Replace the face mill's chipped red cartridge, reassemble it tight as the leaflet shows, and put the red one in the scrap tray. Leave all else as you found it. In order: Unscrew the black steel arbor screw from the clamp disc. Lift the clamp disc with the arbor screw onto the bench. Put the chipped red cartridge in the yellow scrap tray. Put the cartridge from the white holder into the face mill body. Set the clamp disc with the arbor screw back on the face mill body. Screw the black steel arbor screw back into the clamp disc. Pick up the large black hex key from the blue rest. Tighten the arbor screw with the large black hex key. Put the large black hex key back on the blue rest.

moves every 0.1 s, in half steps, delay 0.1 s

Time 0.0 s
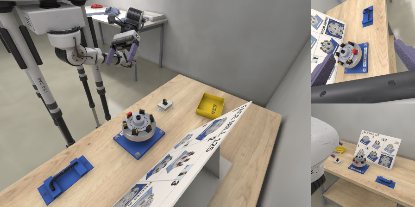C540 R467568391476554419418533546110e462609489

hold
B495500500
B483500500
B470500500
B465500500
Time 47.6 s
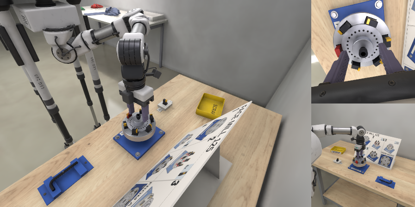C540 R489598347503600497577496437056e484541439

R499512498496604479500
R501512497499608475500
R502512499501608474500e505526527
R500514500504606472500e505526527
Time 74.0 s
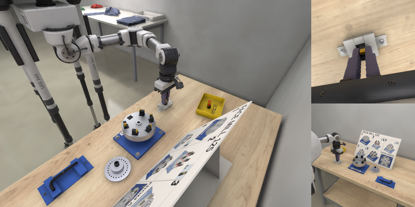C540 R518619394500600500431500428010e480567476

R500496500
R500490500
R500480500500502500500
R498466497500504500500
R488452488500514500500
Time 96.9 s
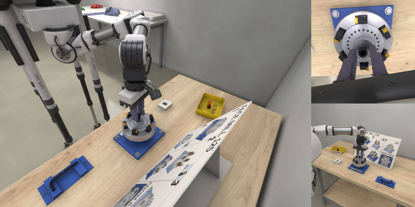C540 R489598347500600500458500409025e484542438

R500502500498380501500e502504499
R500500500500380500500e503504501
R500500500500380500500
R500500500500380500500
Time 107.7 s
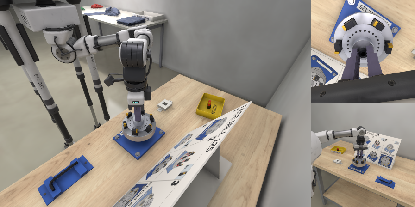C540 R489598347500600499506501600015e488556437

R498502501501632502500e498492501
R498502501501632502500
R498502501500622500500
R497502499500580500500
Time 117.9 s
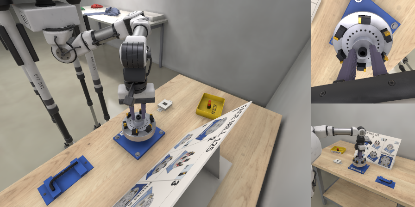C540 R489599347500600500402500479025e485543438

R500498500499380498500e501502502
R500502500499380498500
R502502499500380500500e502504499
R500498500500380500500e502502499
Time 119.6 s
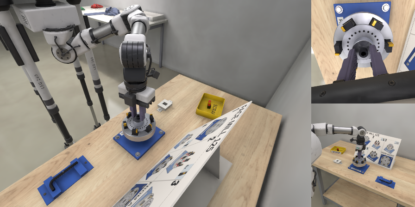C540 R489599347500600500587500450025e482538437

R500500500500500500500
hold
hold
hold
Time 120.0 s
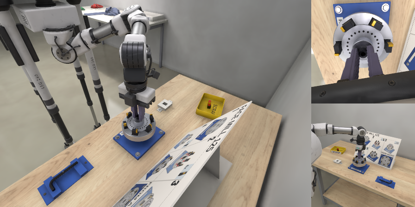C540 R489599347500600500587500450016e482538437

R498500501500528500500
R498500501500574500500e511528503
R498500501500612500500
R498500501500628500500
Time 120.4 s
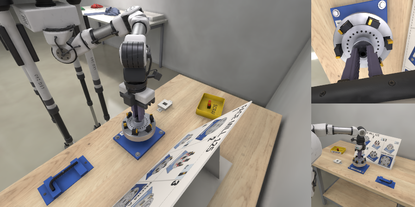C540 R489599347500600500574500433016e483540438

R498500501500632500500
R498500501500632500500
R498500501500632500500
R498500501502632499500
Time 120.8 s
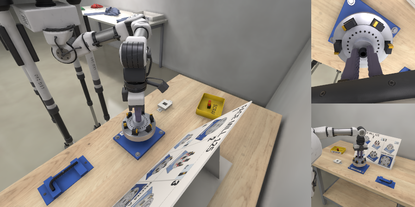C540 R490599347500600500506500400015e486547438

R497500502502632499500e510534497
R497500502503632501500
R497500502501630502500
R498502501501630502500
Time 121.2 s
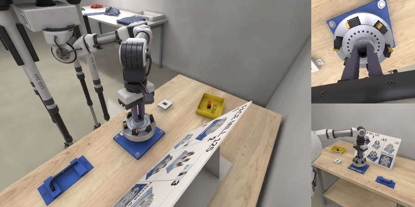C540 R490599347501600500419500442015e487553437

R498502501501632502500
R498502501501632502500
R498502501500632500500e500500500
R498502501500632500500
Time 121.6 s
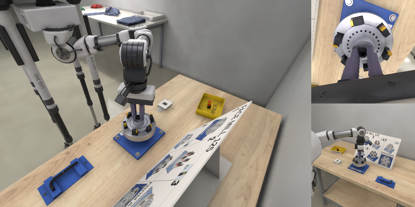C540 R490599347500600500401500517015e488557436

R498502501502630499500
R498502501502630499500
R498502501500630500500e500500500
R498502501501632502500e498488504
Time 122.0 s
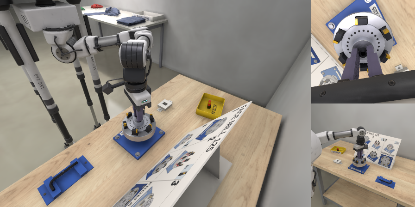C540 R490599347500600500462500592015e488558436

R498502501501632502500
R498502501502630499500
R498502501502630499500
R497502499500630500500
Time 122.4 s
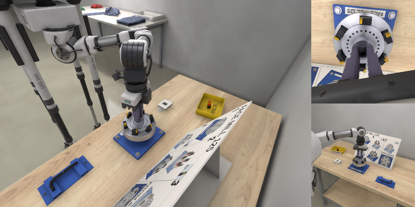C540 R490599347500600500549500587015e488558436

R497502499501604502500
R497502499501556502500
R498502501500518500500
hold
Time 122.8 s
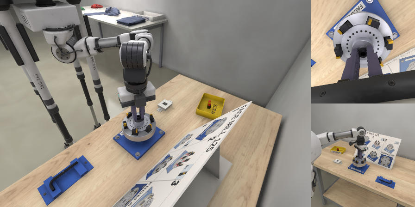C540 R490599347500600500593500537015e489560436

hold
R497502499501500502510
hold
hold
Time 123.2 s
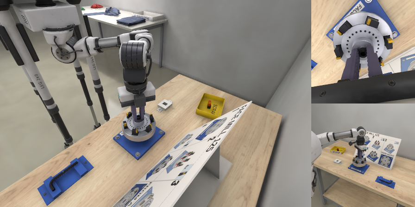C540 R490599347500600500594500535016e489560436

hold
R500500500500490500500
R501498502500450500500e497480507
R501498502500406500500e492452510
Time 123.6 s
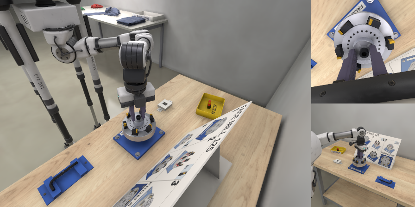C540 R489599347500600500592500540025e489560436

R501498502500380500500
R500500500500374500500
R500502500500372500500
R502500499500372500500
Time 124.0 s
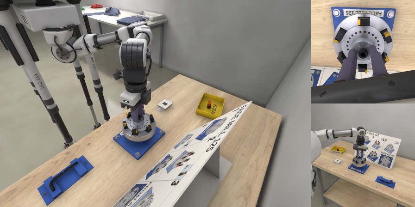C540 R489599347500600500534500594025e487553437

R500498500500372500500
R500498500500372500500e495482503
R500500500500372500500
R500500500500372500500
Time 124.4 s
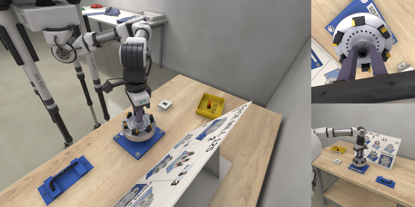C540 R489599347500600500449500586025e486548437

R500500500499372498500
R501498502497372499500
R501500502498372501500e494482501
R500500500498372501500e503508501
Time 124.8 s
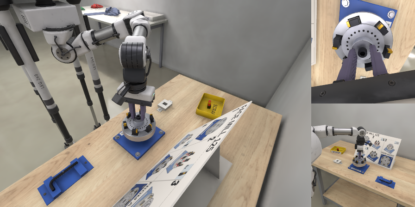C540 R489599347500600500401500515025e484543438

R500502500500374500500
R500500500500374500500e500500500
R500498500500372500500e502504499
R500500500500372500500
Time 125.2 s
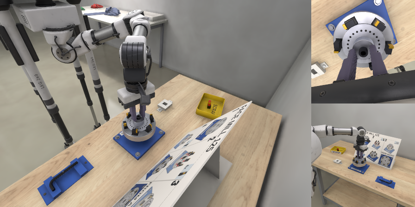C540 R489599347500600500425500434025e484542438

R502502499500372500500e502504499
R500498500500372500500e500502500
R500500500500372500500
R500500500500372500500e500502500
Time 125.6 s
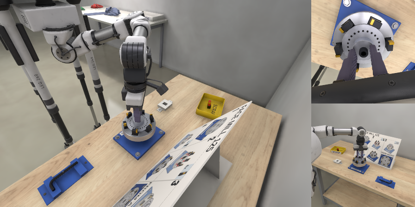C540 R489599347500600500504500400025e485543438

R500500500500372500500
R500502500500380500500
R500498500500422500500
R500498500500468500500
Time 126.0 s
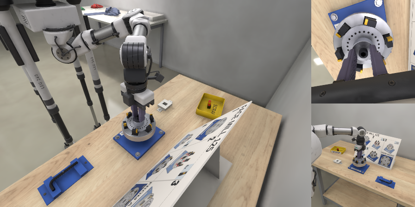C540 R489599347500600500577500436025e484541438

R500500500
R500500500500500500500
hold
R500500500500500500475
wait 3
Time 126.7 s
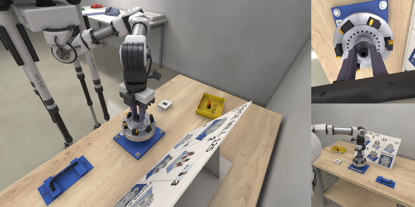C540 R489599347500600500581500441025e483540438

hold
hold
hold
hold
R498500501500526500500e505514501
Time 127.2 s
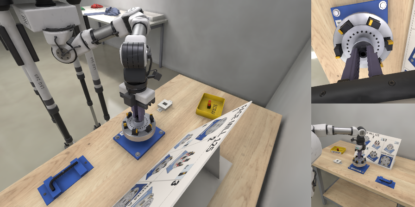C540 R489599347500600500581500441015e483540438

R498500501500574500500
R498500501500612500500
R498500501500626500500
R498500501500628500500
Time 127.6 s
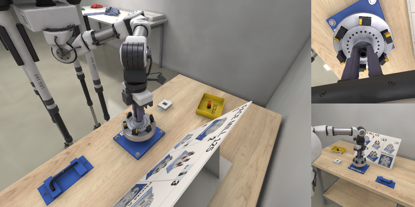C540 R490599347500600500550500413015e485544438

R498500501500628500500
R498502501500630500500
R497502502500630500500e510534497
R497502502500630500500
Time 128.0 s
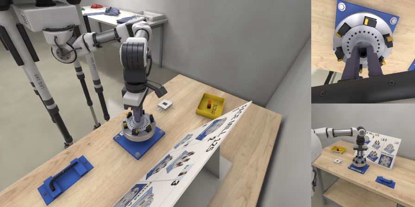C540 R490599347500600500476500403015e486549437

R497502502503628501500
R497502502503628501500
R497502502503630501500
R498502501501630502500
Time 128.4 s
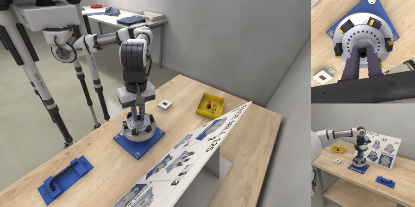C540 R490599347500600500406500467015e488554437

R498502501501630502500
R498502501500628500500e499498503
R498502501500628500500
R498502501502628499500
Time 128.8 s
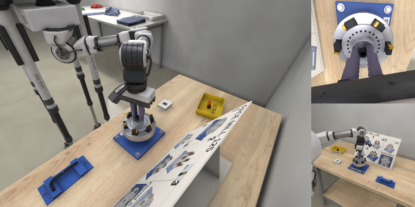C540 R490599347500600499415500552015e488557437

R498502501502628499500
R498502501502628499500e498490501
R498502501501628502500
R498502501501628502500
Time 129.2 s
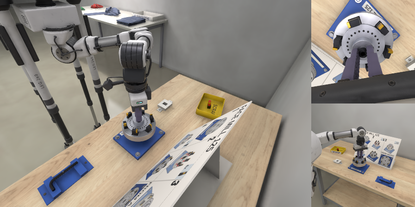C540 R490599347500600499486501599015e488557437

R498502501501628502500
R498502501500628500500e500500500
R498502501500628500500e498488504
R500502500500602500500
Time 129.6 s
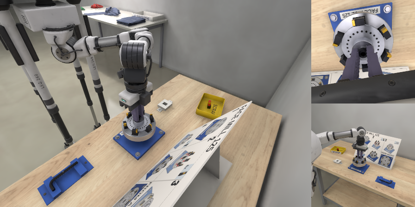C540 R489599347500600500567500574015e488558436

R500502500502556499500
hold
R499500498500504500500
hold
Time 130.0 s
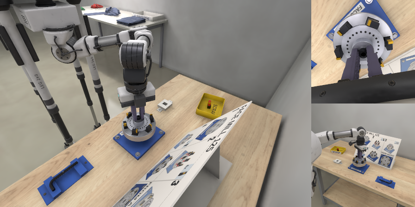C540 R490599348500600500593500536015e488557436

hold
R499500498500500500536
hold
hold
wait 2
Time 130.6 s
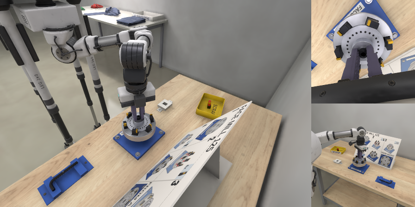C540 R489599348500600500593500536018e488557436

hold
hold
hold
hold
R497494499
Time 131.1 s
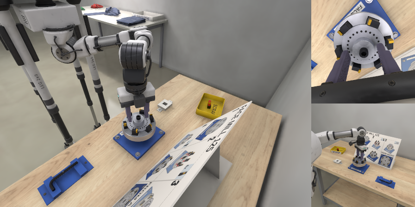C540 R489599347500600500593500536051e488557436

R493484497497502499500
R481476488496510498500
R466472479496518493500
R443478464493530488500
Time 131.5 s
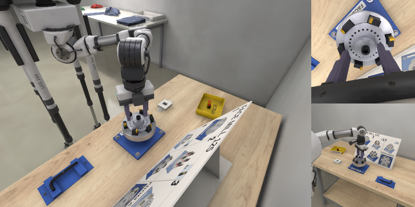C540 R488598347500600499594500535051e488556436

R425488454490538483500
R410506444489546481500
R404520441489548478500
R401534441491550477500
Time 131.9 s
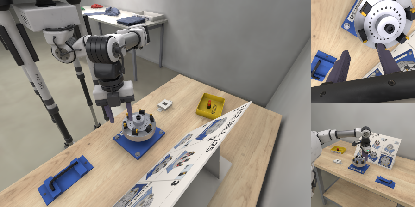C540 R476594340509599493599492514051e487553430

R401540441493548476500
R401544441496548474500
R401544441495546473500
R402544442497546472500
